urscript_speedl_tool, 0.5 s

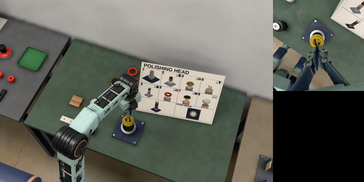R -34 1391 639, 0 100 0, 84 0 54, 3. Base. Camera 1614, 0 88 48, 100 0 0

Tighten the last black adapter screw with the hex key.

speedl(in_tool([-0.001, 0.003, -0.018, 0.00, 0.00, 1.22]), a=5)
rq_move(255)
set_base([0.000, 0.000, 0.000])
